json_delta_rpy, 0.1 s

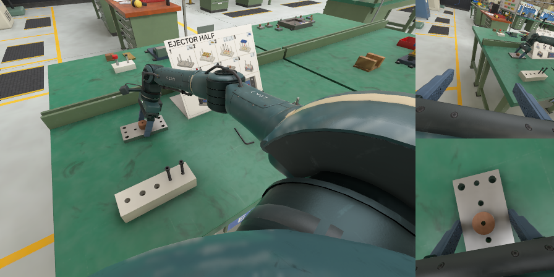R 643 -276 19, 12 37 -92, 95 -31 0, 84. L 278 390 264, 79 -53 -32, -56 -83 0, 110. Base. Head -46 45. Camera 86 -58 498, 49 -50 -71, -72 -70 0

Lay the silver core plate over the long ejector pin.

{"right": {"position": {"x": -0.1, "y": -0.1, "z": 6.0}, "grip": 0.67}}
